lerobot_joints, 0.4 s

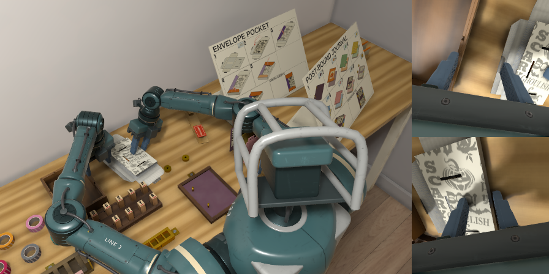R joints 92 0 -98 38 115 -72 27, 618 40 23, 4 38 -92, 14 -92 -37, 38. L joints 98 30 -92 70 89 -89 48, 597 196 68, 14 4 -99, 13 -99 -2, 64. Torso joints 243. Base. Camera -224 403 1010, 54 -42 -72, -62 -79 0
{"right_j1.pos": 92.3, "right_j2.pos": -0.4, "right_j3.pos": -97.7, "right_j4.pos": 37.6, "right_j5.pos": 114.5, "right_j6.pos": -71.9, "right_j7.pos": 26.7, "right_grip.pos": 34, "left_j1.pos": 97.6, "left_j2.pos": 29.8, "left_j3.pos": -92.5, "left_j4.pos": 70.1, "left_j5.pos": 88.9, "left_j6.pos": -88.8, "left_j7.pos": 47.7, "left_grip.pos": 58, "t1.pos": 242.7, "forward.pos": 0.0, "left.pos": 0.0, "turn_left.pos": 0.0}

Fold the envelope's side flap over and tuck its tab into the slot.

{"right_j1.pos": 91.7, "right_j2.pos": -0.5, "right_j3.pos": -97.9, "right_j4.pos": 37.4, "right_j5.pos": 114.4, "right_j6.pos": -71.3, "right_j7.pos": 26.4, "right_grip.pos": 34, "left_j1.pos": 96.3, "left_j2.pos": 29.7, "left_j3.pos": -92.2, "left_j4.pos": 71.0, "left_j5.pos": 89.2, "left_j6.pos": -86.7, "left_j7.pos": 49.9, "left_grip.pos": 18, "t1.pos": 249.2, "forward.pos": 0.0, "left.pos": 0.0, "turn_left.pos": 0.0}
